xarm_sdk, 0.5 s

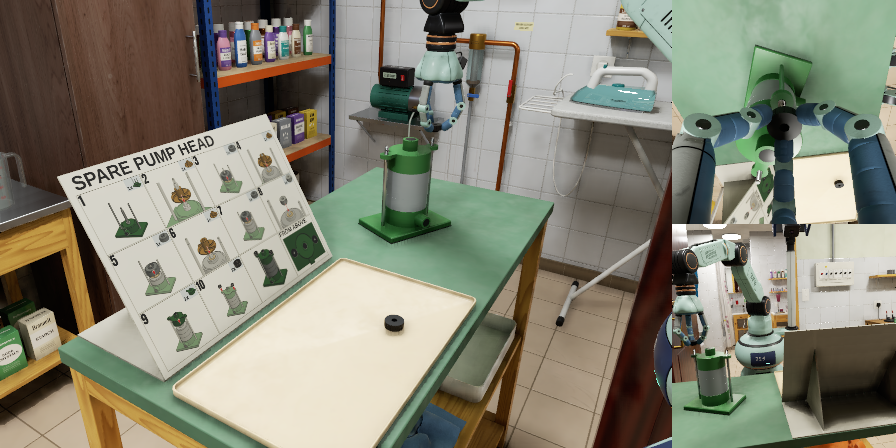R 537 -256 1021, -1 1 -100, -77 64 1, 24, tips 0 -20 146, 18 10 146, -17 10 146. Base. Camera 147 805 1296, 46 -78 -42, -86 -51 1
arm.set_servo_cartesian([536.6, -256.4, 1020.9, 179.2, -0.2, -129.9])
arm.set_gripper_position(144)
arm.move_thumb(0.0, -19.6, 145.9)
arm.move_index(17.7, 10.1, 145.8)
arm.move_middle(-17.4, 10.0, 145.9)
base.move(0.0, 0.0, 0.0)

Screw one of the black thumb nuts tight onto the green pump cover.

arm.set_servo_cartesian([538.0, -256.2, 1015.5, 179.5, -0.3, -130.0])
arm.set_gripper_position(55)
arm.move_thumb(0.0, -11.9, 142.5)
arm.move_index(7.4, 4.7, 140.7)
arm.move_middle(-7.3, 4.6, 140.9)
base.move(0.0, 0.1, 0.0)
